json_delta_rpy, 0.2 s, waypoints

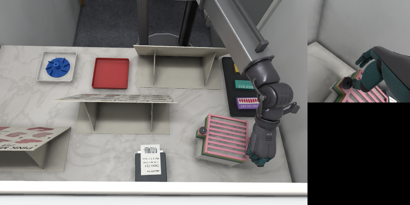R 919 205 191, 4 0 -100, 100 -3 4, 41, tips 10 19 122, 24 75 123, 6 75 123, -9 32 78, -18 32 70. Base. Camera 1035 -166 902, -40 4 -92, 3 100 3

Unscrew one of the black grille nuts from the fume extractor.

{"arm": {"position": {"x": 2.3, "y": 13.1, "z": -0.5}, "rotation": {"roll": 0.0, "pitch": -0.1, "yaw": -0.1}, "grip": 0.42, "thumb": {"thumb_x": 4.9, "thumb_y": 2.3, "thumb_z": -0.5}, "index": {"index_x": -0.1, "index_y": -0.8, "index_z": -0.1}, "middle": {"middle_x": 0.0, "middle_y": 0.2, "middle_z": 0.0}, "ring": {"ring_x": 0.0, "ring_y": 0.0, "ring_z": -0.5}, "little": {"little_x": 0.7, "little_y": 0.4, "little_z": 0.3}}}
